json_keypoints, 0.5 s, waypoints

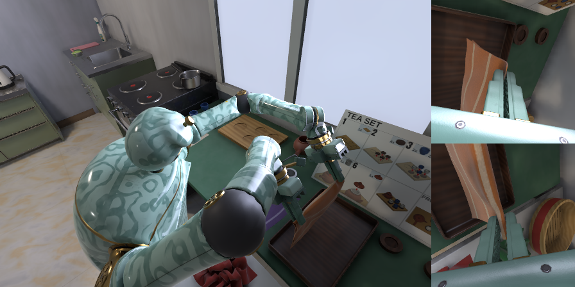R 529 -50 958, 43 -45 -78, 54 -57 62, 10. L 682 95 956, 42 -46 -78, 54 -56 63, 3. Base. Camera 392 -385 1519, -13 76 -64, 99 7 -12
{"right": {"points": [477.8, 3.4, 1052.0, 521.3, -41.9, 948.7, 537.2, -58.8, 967.1]}, "left": {"points": [631.6, 150.5, 1049.8, 688.5, 88.7, 963.4, 676.2, 101.3, 949.2]}, "base": [0.0, 0.0, 0.000]}

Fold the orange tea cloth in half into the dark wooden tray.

{"right": {"points": [499.4, -18.2, 1038.1, 547.0, -67.6, 938.8, 560.2, -81.7, 955.5]}, "left": {"points": [655.4, 126.9, 1039.8, 712.1, 65.4, 953.2, 701.3, 76.6, 940.5]}, "base": [0.1, -0.1, -0.001]}
